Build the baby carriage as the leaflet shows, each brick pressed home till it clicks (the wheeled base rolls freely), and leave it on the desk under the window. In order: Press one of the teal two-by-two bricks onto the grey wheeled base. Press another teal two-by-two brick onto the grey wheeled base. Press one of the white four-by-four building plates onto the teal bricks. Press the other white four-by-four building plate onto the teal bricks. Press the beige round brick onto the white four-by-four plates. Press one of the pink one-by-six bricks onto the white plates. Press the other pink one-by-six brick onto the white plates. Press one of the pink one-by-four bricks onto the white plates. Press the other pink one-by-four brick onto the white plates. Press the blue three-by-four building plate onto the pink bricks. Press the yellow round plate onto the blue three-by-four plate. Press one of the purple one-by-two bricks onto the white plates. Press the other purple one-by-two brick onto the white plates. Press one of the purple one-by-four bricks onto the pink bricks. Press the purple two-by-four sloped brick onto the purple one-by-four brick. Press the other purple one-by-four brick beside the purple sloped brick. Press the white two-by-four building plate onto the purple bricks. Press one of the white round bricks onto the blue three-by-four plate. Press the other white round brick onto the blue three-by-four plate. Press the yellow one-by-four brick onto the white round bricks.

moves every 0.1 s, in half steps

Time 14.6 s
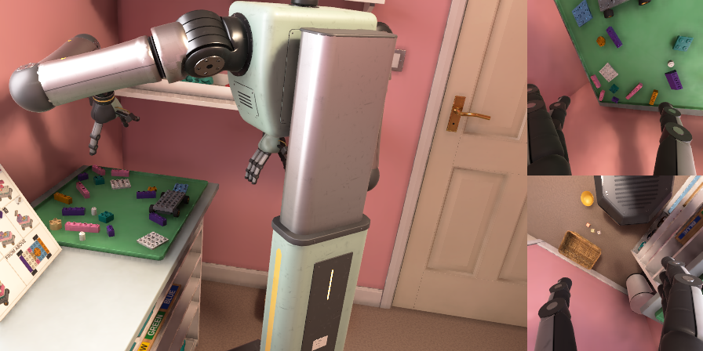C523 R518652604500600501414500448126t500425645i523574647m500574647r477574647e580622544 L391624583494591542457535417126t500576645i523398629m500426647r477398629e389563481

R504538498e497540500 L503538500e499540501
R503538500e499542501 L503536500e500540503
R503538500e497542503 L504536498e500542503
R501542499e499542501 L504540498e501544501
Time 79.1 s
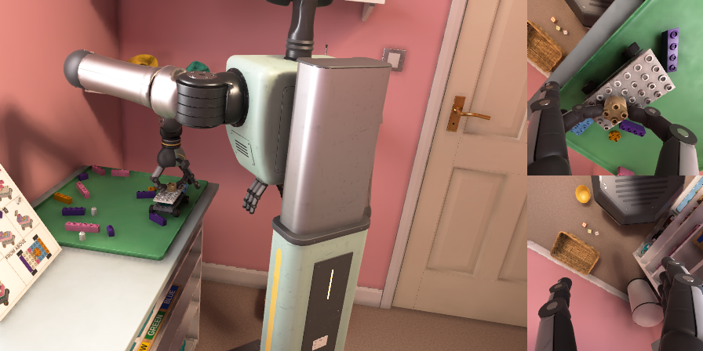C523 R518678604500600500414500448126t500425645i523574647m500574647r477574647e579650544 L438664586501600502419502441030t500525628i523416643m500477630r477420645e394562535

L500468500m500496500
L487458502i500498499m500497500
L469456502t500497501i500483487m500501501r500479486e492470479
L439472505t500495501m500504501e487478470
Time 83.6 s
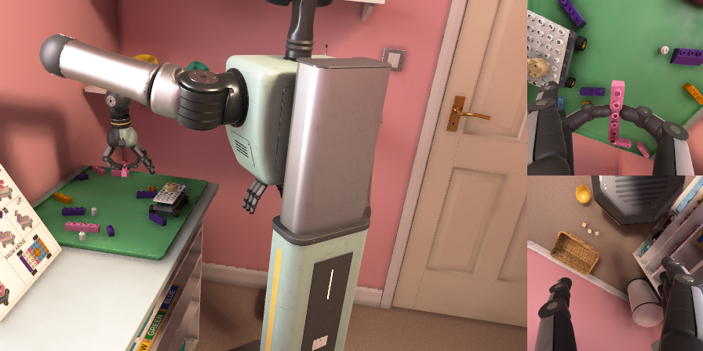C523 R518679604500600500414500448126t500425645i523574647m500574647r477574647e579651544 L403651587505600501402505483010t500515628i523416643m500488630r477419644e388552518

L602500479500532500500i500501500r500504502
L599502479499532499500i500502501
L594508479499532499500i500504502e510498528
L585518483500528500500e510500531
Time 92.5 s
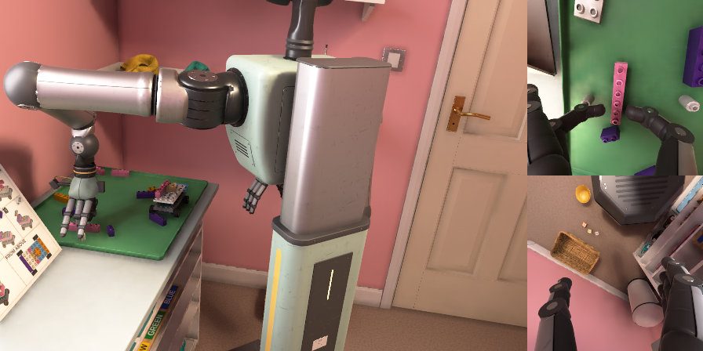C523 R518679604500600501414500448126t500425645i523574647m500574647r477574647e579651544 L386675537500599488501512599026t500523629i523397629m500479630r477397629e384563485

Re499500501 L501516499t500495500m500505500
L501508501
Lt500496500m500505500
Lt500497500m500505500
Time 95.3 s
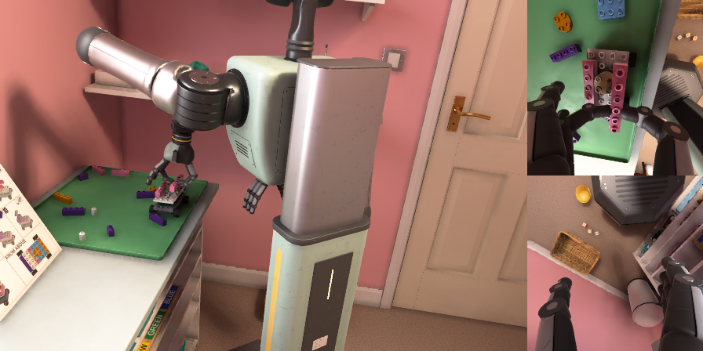C523 R518679605500600500414500448126t500425645i523574647m500574647r477574647e579651544 L442657579488599501598512485010t500516629i523422645m500488630r477422645e400549541

L501498499
L501498499
hold
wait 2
L500500497
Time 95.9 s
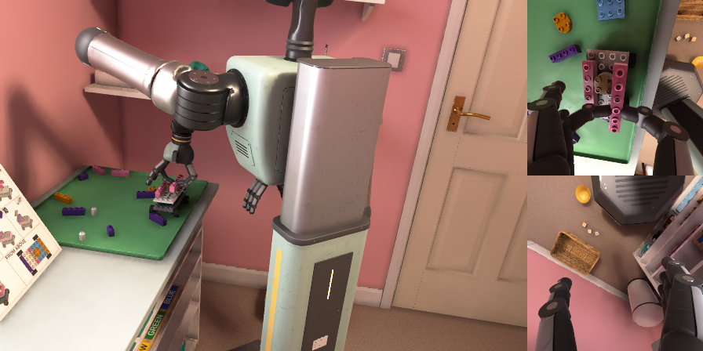C523 R518679604500600500414500448126t500425645i523574647m500574647r477574647e579651544 L442657579489599502598512485010t500516629i523422645m500488630r477422645e399549541

hold
hold
L500498500
hold
L503500497500500497500
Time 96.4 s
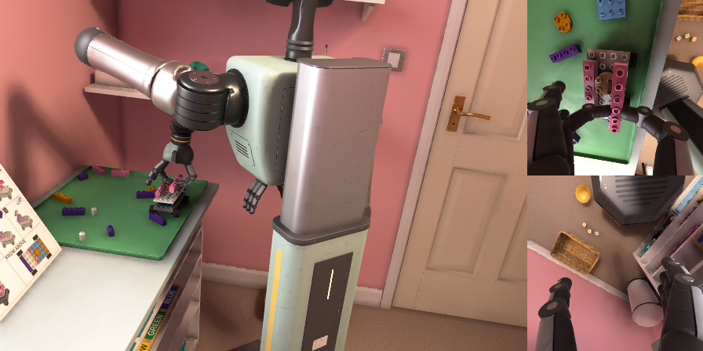C523 R518679604500600500414500448126t500425645i523574647m500574647r477574647e579651544 L442657579489599502598511485010t500516629i523422645m500488630r477422645e399549541

L505504494501500490500
L504510496501498490500
L500518497500498494500
L501520499
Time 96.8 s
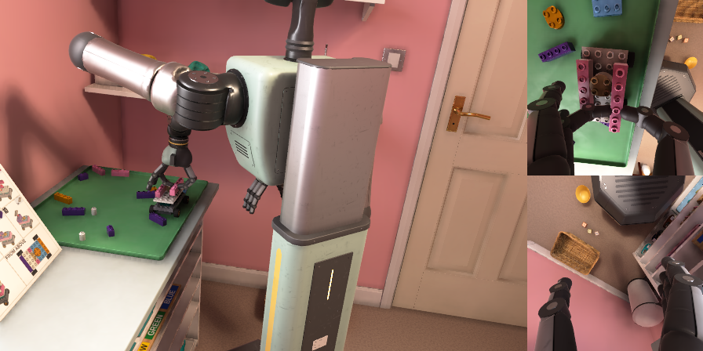C523 R518678604500600501414500448126t500425645i523574647m500574647r477574647e579651544 L443660578495600502599506486010t500516629i523422645m500488630r477422645e397552538

L501514499
L500508500
L500506500
L501506499
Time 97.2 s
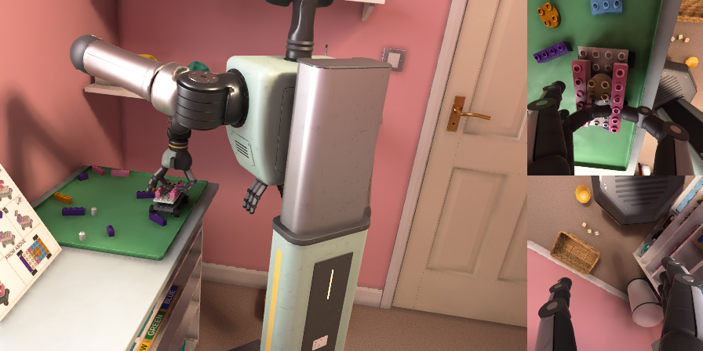C523 R518678604500600500414500448126t500425645i523574647m500574647r477574647e579651544 L443663579494600502599506486010t500516629i523422645m500488630r477422645e397554538

L501506499
L501508499
hold
hold
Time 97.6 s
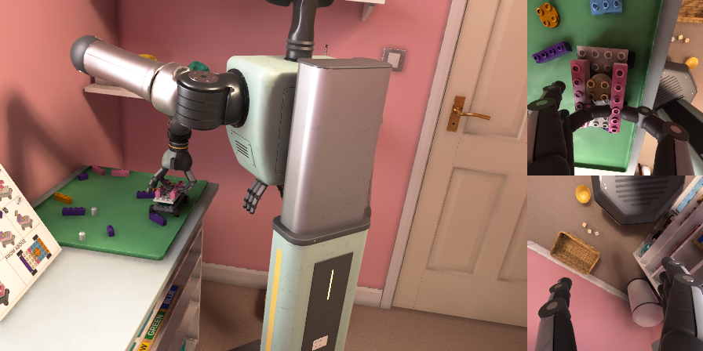C523 R518679604500600500414500448126t500425645i523574647m500574647r477574647e579651544 L443663579494600502599506486010t500516628i523422645m500488630r477422645e397554539

L500500497
L500496497t500488493m500519489
L501494499t500496498m500507497
Lt500501500m500501500
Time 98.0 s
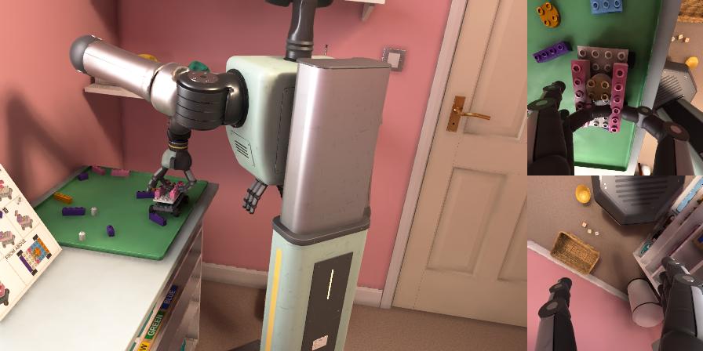C523 R518679605500600500414500448126t500425645i523574647m500574647r477574647e579651544 L442662579494600502599506486010t500516629i523422645m500488630r477422645e397554538

L501496499m500499500
Lt500501499
Lm500499499
Lt500503499m500498499
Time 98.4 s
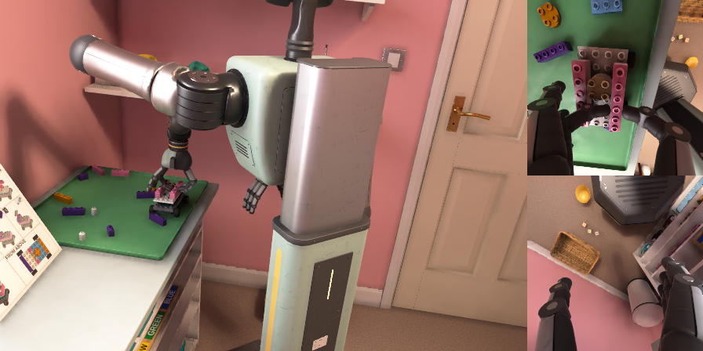C523 R518678604500600500414500448126t500425645i523574647m500574647r477574647e579651544 L442662579494600502599506486014t500518629i523422645m500486631r477422645e397554538

Lt500505500i500492496m500494500r500492496
Lt500505500i500486492m500494500r500486492
Lt500503500i500486492m500496500r500486492
Lt500499500i500487491m500498500r500487492
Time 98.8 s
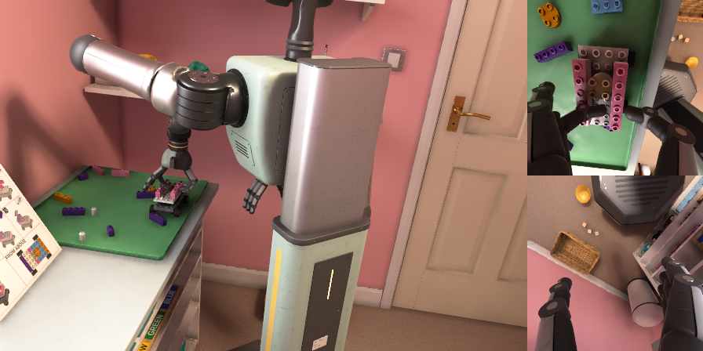C523 R518679604500600500414500448126t500425645i523574647m500574647r477574647e579651544 L442662579494600502599506486023t500522629i523410639m500481630r477410638e397554538

Li500487491r500490493
Li500490492r500491494
L501498499500500503500r500493494
L503498500500500508500i500497497
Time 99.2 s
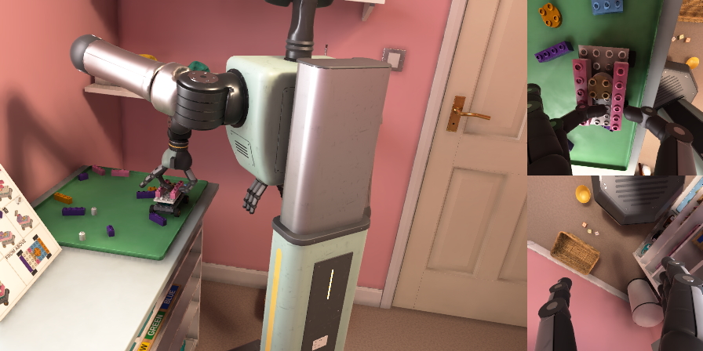C523 R518679604500600500414500448126t500425645i523574647m500574647r477574647e579651544 L442662579493600502599507486022t500521629i523399630m500481630r477399631e397554539

L503498500500500508500
L504498501500500508500i500499499
hold
Lr500499500
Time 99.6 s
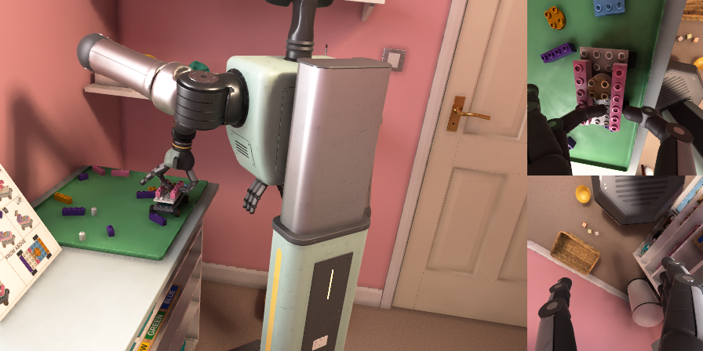C523 R518679605500600500414500448126t500425645i523574647m500574647r477574647e579651544 L443662579488599502598512486022t500521629i523398629m500481630r477398629e400553542

hold
Lt500497500m500503500
Lt500495500m500505500
hold
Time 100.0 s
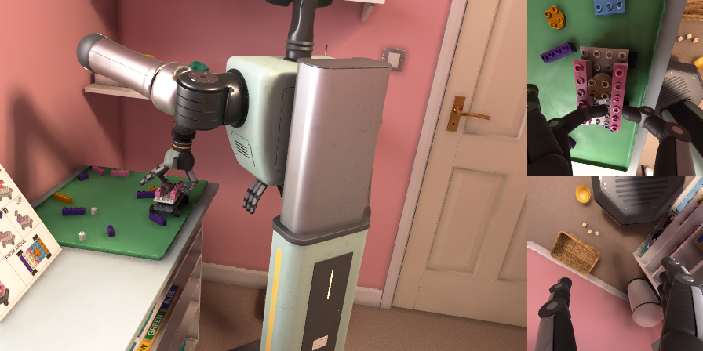C523 R518679604500600500414500448126t500425645i523574647m500574647r477574647e579651544 L443662579488599502598512486016t500518629i523398629m500484630r477397629e400553542

Lt500496500m500505500
Lt500502500m500505500
Lm500505500
Lt500498499i500500501m500504498
Lt500491495i500503503m500513491r500503503
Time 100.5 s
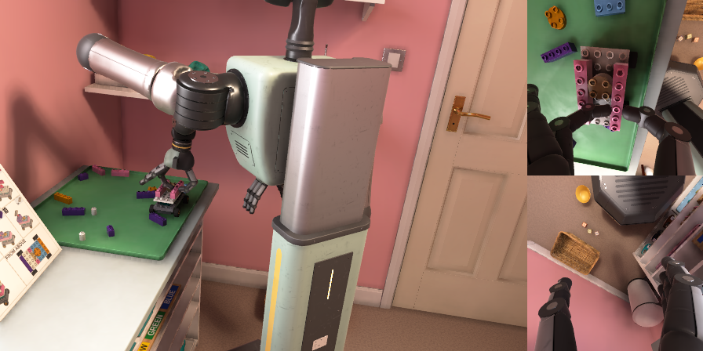C523 R518679604500600500414500448126t500425645i523574647m500574647r477574647e579651544 L442662579488599502598512486013t500518629i523398629m500488631r477397629e400553542

Lt500485491i500506505m500520485r500506505
Lt500485491i500506505m500521485r500507506
Lt500484490i500506505m500522485r500506505
Li500506505m500523485r500506505
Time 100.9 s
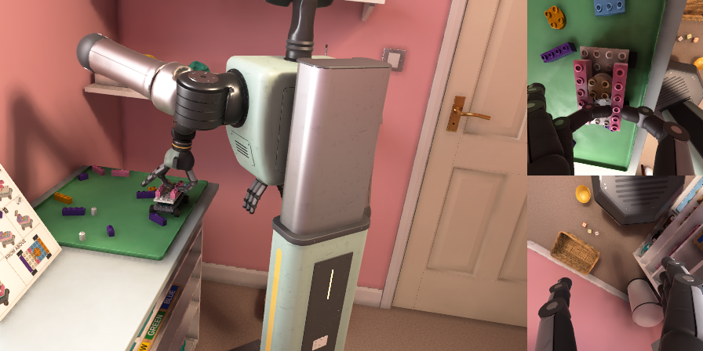C523 R518679604500600500414500448126t500425645i523574647m500574647r477574647e579651544 L443662579488599502598512487010t500516629i523403634m500489629r477403634e400553542

Lt500484490i500507505r500506505
Li500507505r500506504
Li500506504
Li500506504
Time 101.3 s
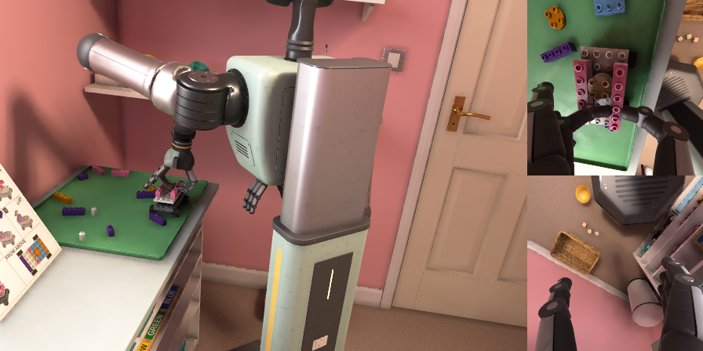C523 R518679604500600500414500448126t500425645i523574647m500574647r477574647e579651544 L443662579488599502598512487010t500516629i523411640m500489630r477413641e400553542

L500504500
L501512499
L500518497
L500522497
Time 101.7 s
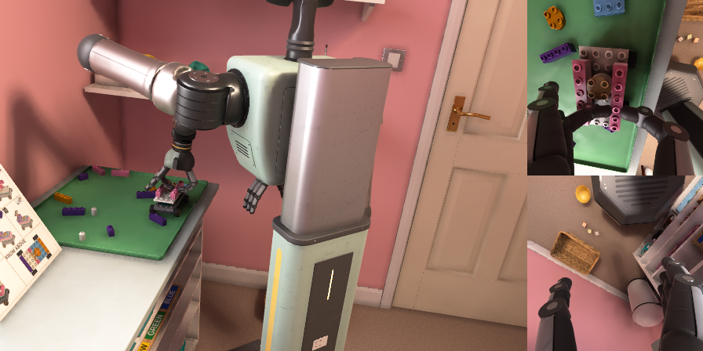C523 R518678604500600501414500448126t500425645i523574647m500574647r477574647e579651544 L443663579488599502598512487010t500516628i523415642m500488629r477415643e400554543

L498522496
hold
hold
hold
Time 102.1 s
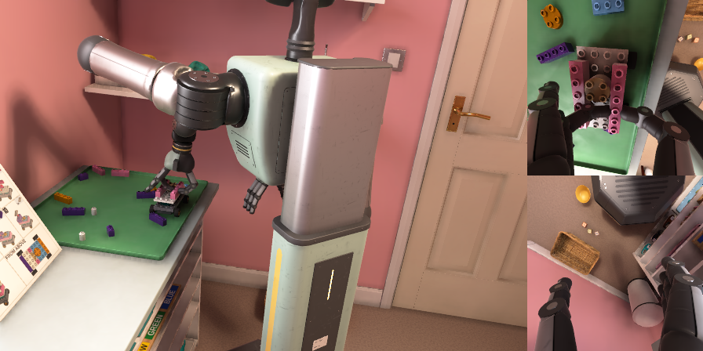C523 R518679604500600500414500448126t500425645i523574647m500574647r477574647e579651544 L443664579488599502598512487010t500516628i523415642m500488629r477415643e400554543

L498504496t500492496m500513493r500498499
L498498496t500500501m500501500r500499500
L499498499t500501500m500500501
L500498500m500499500
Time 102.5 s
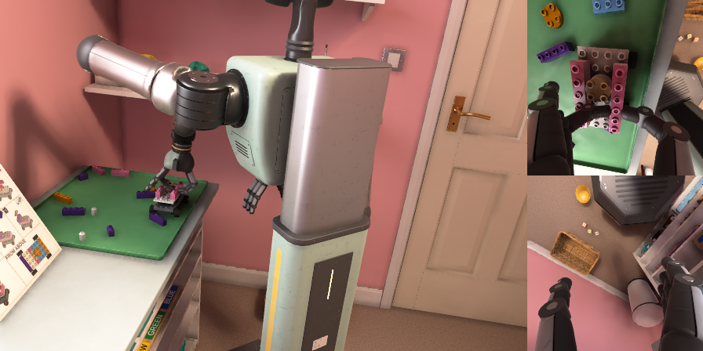C523 R518679605500600500414500448126t500425645i523574647m500574647r477574647e579651544 L443664579488599502598512486012t500517629i523415642m500487630r477415642e399554542

Lt500501499m500499500r500501500
Li500499499m500499500r500499500
L501494499t500504500i500498499m500495500r500498499
L501486499t500505500m500494500
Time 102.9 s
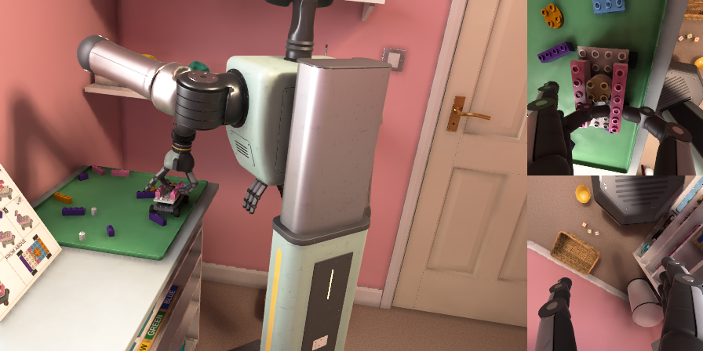C523 R518678604500600500414500448126t500425645i523574647m500574647r477574647e579651544 L443663579488599502598512486015t500518628i523415642m500486630r477414642e400554543

L500474500m500496500
L501466499t500501500i500494495r500493495
L501460499i500491493
L501462499t500499501i500492494r500489491
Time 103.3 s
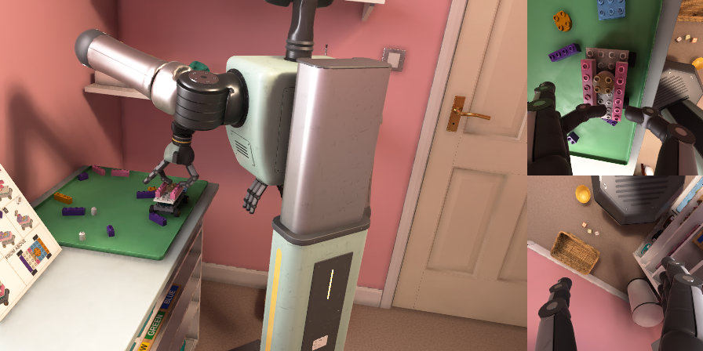C523 R518678604500600500414500448126t500425645i523574647m500574647r477574647e579651544 L442656579488599502598512487022t500522628i523410639m500482630r477410639e399550541

L501472499i500489492
L501482499i500492493r500493494
L501492499i500494495m500499501
hold
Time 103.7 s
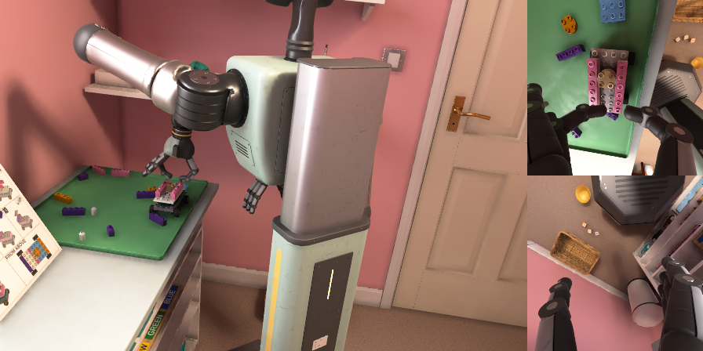C523 R518679604500600500414500448126t500425645i523574647m500574647r477574647e579651544 L443652579488599502598512486022t500521629i523400631m500481630r477406637e399547540

Li500498498
Lr500496497
hold
L500498494r500495496 B500500498
L498498490500498500500 B501500495
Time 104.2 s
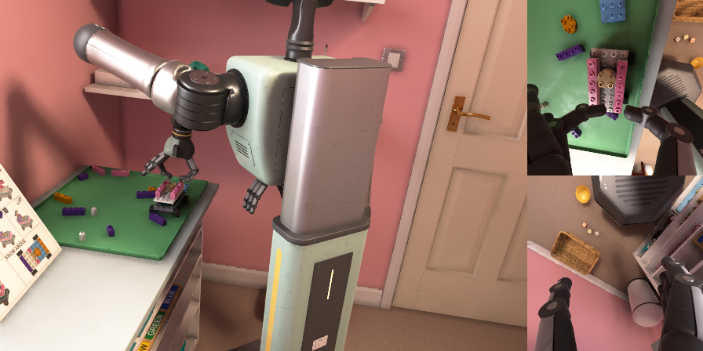C523 R518678604500600500414500448126t500425645i523574647m500574647r477574647e579651544 L443652579488599502598512486022t500521629i523398629m500481631r477403634e399547540

L495498485500496500500r500496496 B502501492
L493500481500496500500e497492489 B503501489
L492500476500494500500r500496496e495492488 B503501486
L491498474500492500500r500495495e491502484 B504501483
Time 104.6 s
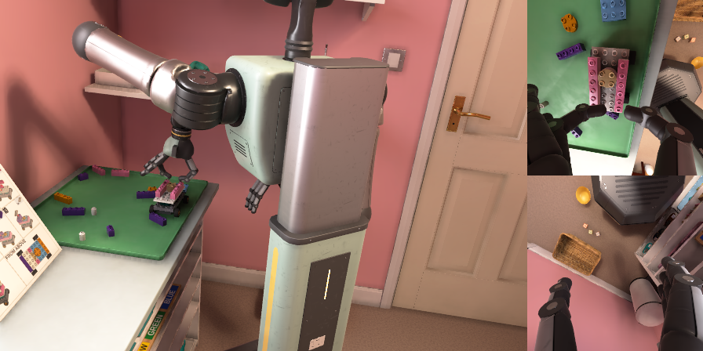C523 R520678606500600500413500451126t500425645i523574647m500574647r477574647e579651543 L442652578488599502598512487022t500521629i523398629m500481631r477403634e398546542

L491498471500492500500 B504501481
L490500467500492500500 B504501479
L488500465499492501500 B504501479
L488498465499492501500 B505501478
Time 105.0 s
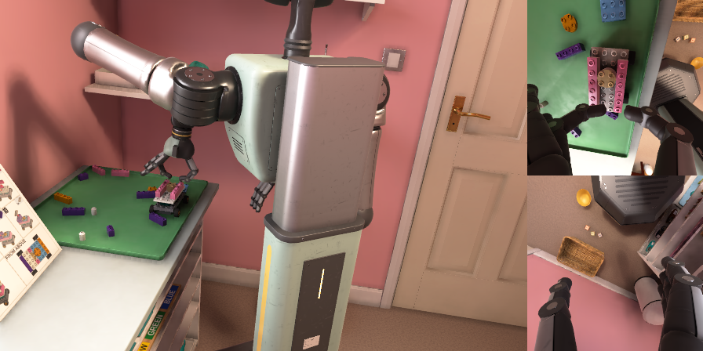C523 R525679607500600501410500457126t500425645i523574647m500574647r477574647e580651541 L442652578488599502598512487022t500521629i523398629m500481631r477402634e395547547

L488498465500492500500 B505502478
L488500468500492500500 B505502479
L490500469500492500500 B504501480
L491498471500492500500 B504501482
